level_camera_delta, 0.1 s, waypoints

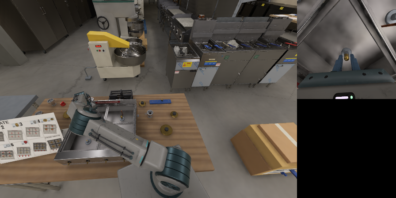R -443 750 512, 0 100 -1, -52 -1 -85, 24. Base. Head -21 46. Camera 854, 0 72 69, 100 0 0

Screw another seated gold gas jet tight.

R502498502500393501500 B500500501
